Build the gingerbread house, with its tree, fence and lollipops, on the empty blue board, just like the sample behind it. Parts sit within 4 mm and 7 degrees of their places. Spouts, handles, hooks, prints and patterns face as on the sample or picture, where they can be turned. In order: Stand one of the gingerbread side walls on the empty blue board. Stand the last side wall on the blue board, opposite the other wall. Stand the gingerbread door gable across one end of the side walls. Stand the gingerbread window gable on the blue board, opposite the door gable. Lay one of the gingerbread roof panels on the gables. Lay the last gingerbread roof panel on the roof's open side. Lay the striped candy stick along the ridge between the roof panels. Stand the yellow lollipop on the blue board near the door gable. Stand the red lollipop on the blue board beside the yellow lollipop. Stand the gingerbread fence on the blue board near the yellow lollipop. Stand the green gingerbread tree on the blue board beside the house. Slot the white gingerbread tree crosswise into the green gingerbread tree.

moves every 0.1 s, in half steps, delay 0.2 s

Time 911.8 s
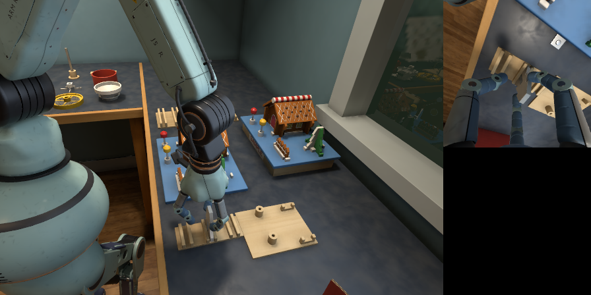C536 R495618346499600500596501527039t500474646i525513646m475514646e449486373

Rt500493502i500503501m500502501
Rt500489505m501504502
Ri501506502m501505502
Ri500504501
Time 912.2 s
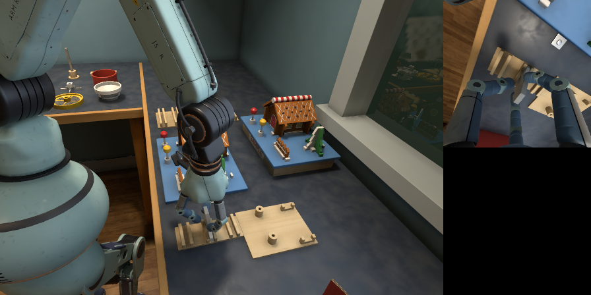C536 R495618346499600500596501527031t500480644i523510646m476511646e449486373

Ri499503501m502502500
hold
Ri498501500
Rm502500500
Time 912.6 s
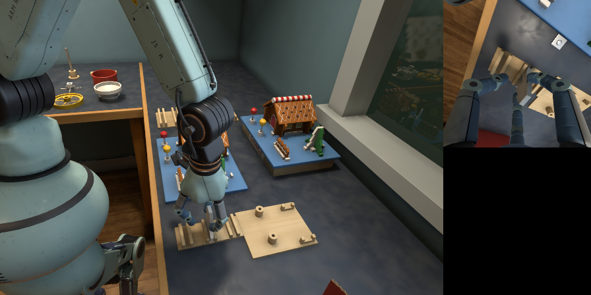C536 R495618346499600500596501527039t500474647i524515647m476515647e449486373

Ri498499499m502499499
R500498500i497499499
R500488500m502498499
R501476504500498500500i497499499
R506462523500488500500i497498499
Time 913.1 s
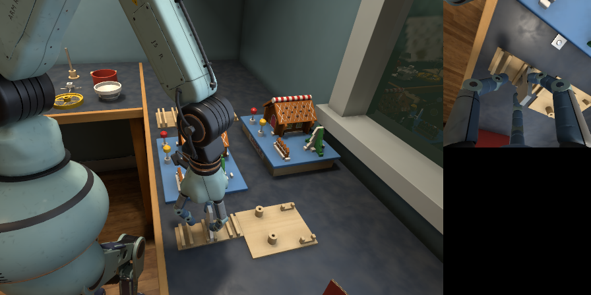C536 R495617346499600500596501527039t500474647i524515647m476515647e448485373

R512456545500476500500i497498499m503499499
R514460556500456500500
R514468556500438500500
R514472554500430500500i496499499m504499499
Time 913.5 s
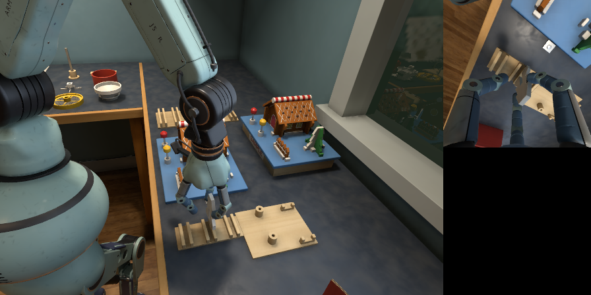C536 R497609353499600500592501539038t500474647i524514647m476514647e443482379

R515474552500428500500
R515474552500428500500
R514476554500428500500i496499499
R512476553500430500500m504499499
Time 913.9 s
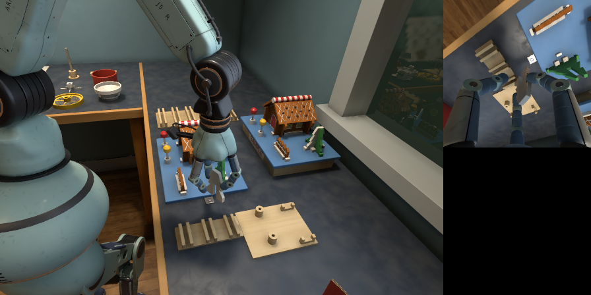C536 R500603364499600499560501580038t500474647i524514647m476514647e439480385

R515476552500430500500
R515478552500430500500
R514480554502432500500
R514480556502446500500
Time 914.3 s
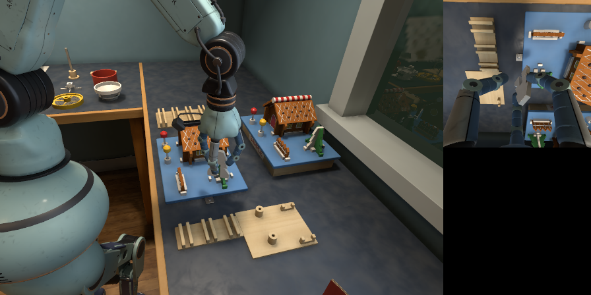C536 R503598376500600499510501599038t500474647i524513647m476513647e437479390

R512484553500462500500i495499498
R509494536500480500500m505499499
R506502520
R503504507
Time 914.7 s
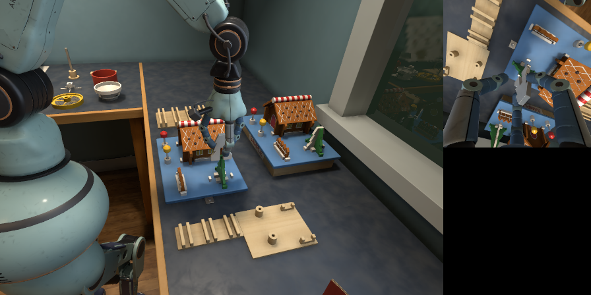C536 R506594387500600499474501597037t500474647i523513647m476513647e436479393

hold
R500500500m505499498
hold
hold
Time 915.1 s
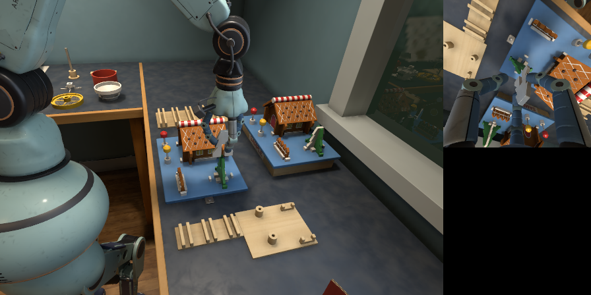C536 R506595389500600499473501596037t500474647i523513646m476513647e436479394

R500504502
R500508502502498498500i495499499
R500518502m505499499
R500526500
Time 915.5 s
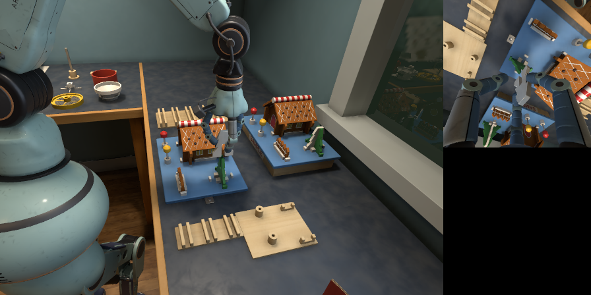C536 R506595389500600499473501596037t500474647i523513646m477513646e436479394

R500532500
R500532500
R500528500
R500524500
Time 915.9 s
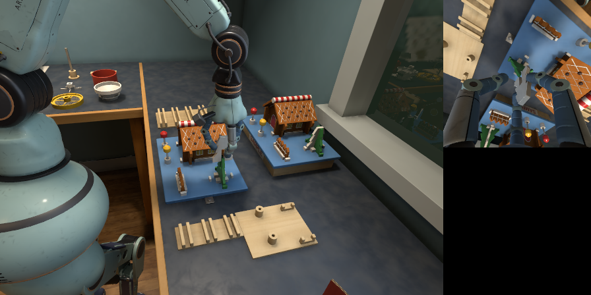C536 R506601389501600500473500596037t500474647i523513647m477513647e440481394

R500522500
R500524500m506499498
R500526502
R500528502i494499498
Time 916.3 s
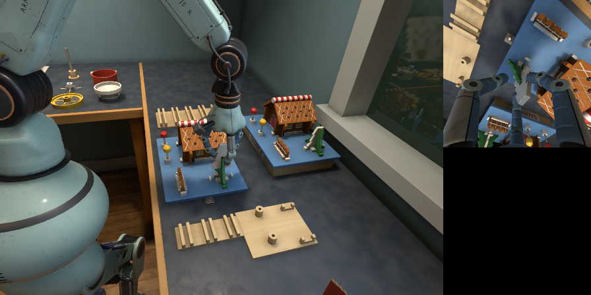C536 R506607389501600500473500596037t500474647i523513647m477513647e443483394

R500530500
R500528500m506500499
R500522500
R500516500
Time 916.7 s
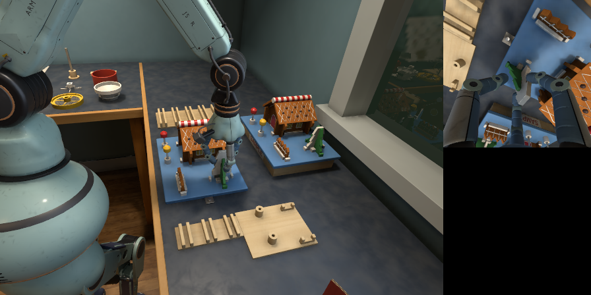C536 R506613389501600500473500596037t500474647i523513647m477513646e447486394

R500508500i494500499
R500504500m506499498
hold
hold
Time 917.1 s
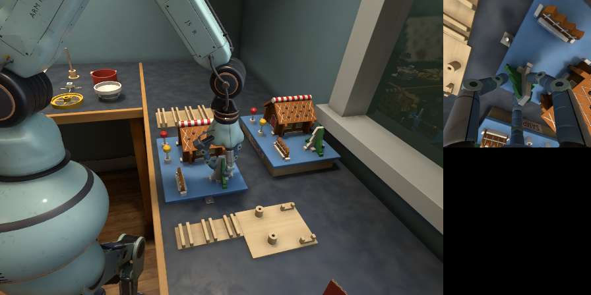C536 R506616389501600500473500596037t500474647i523513647m477513647e448487395

hold
R500502500t500488500i504505499m495506499
Rt500476500i517513499m482513499
R500502500t500467500i532521498m467521498
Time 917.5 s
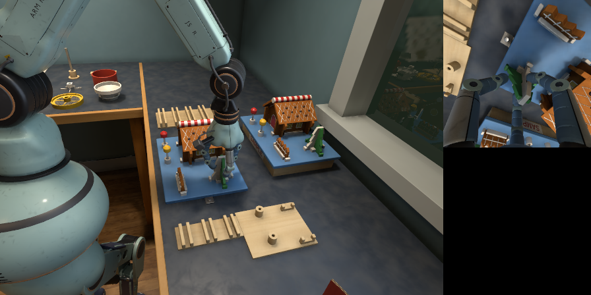C536 R506616389501600500473500596037t500474647i524514647m477513647e448487395

Rt500462500i539522499m461521499
Rt500466499i531516500m469516500
Rt500477499i521510499m480509500
Rt500490499i510504500
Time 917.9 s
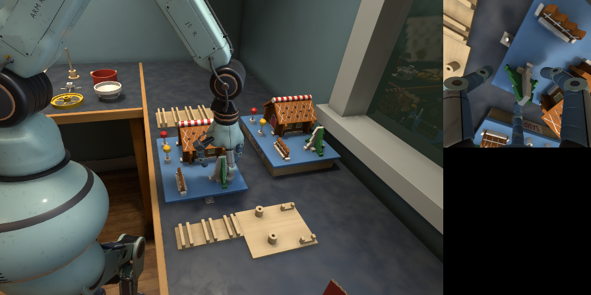C536 R506616389501600500473500596117t500434648i557535647m443535647e448487395

R500498500t500497500
R500492500
R500484500
R500470500
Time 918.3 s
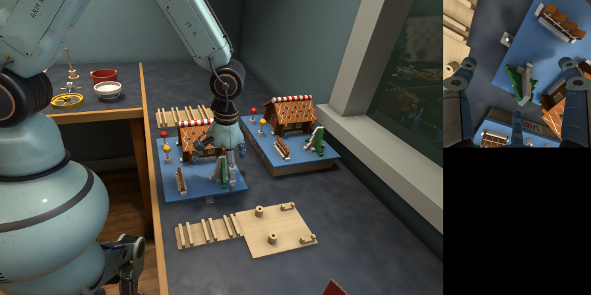C536 R506616389501600500473500596142t500418647i572542647m429541646e448487395

R500452500
R500434500
R498422500
R498416500500500502500
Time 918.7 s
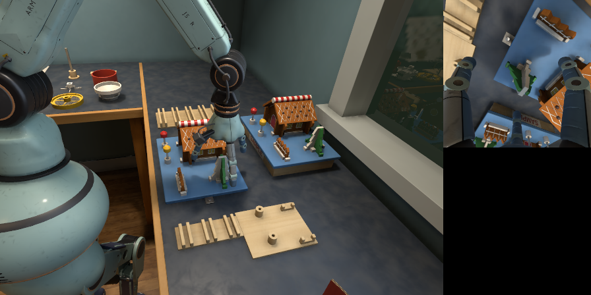C536 R506608389501600500473500596142t500418647i571541647m429541647e442483394

R500416500
R500430500
R500444500500500502500
R500464500
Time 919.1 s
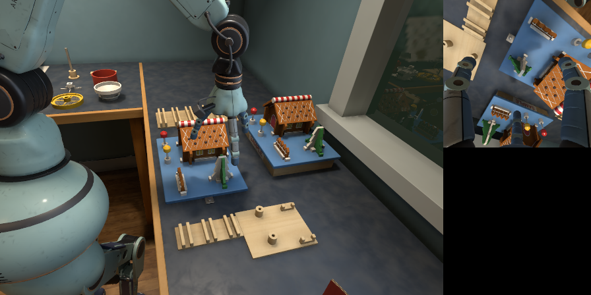C536 R506590389500600500473500596142t500418647i571541647m429541647e433477393

R502478500
R500490500
hold
hold
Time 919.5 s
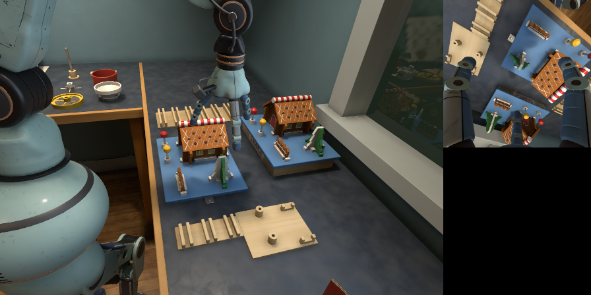C536 R506583389500600500473500596142t500418647i571541647m429541647e430476393

hold
hold
hold
hold
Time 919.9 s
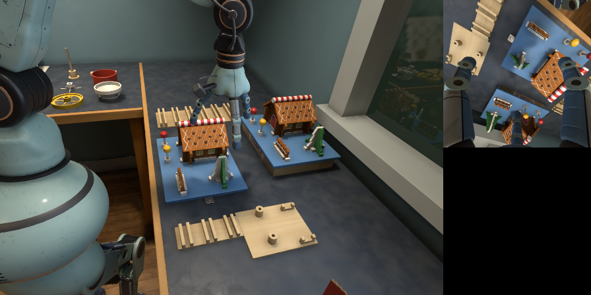C536 R506583389500600500473500596142t500418647i571541647m429541647e430476393

hold
hold
hold
hold
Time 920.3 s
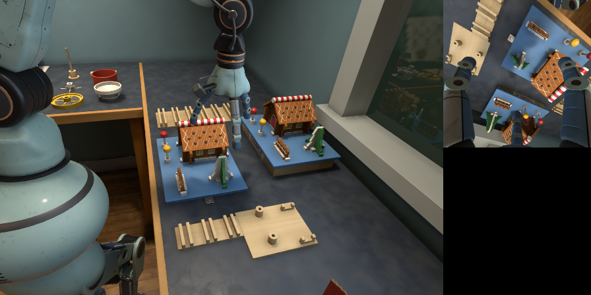C536 R506583389500600500473500596142t500418647i571541647m429541647e430476393

done
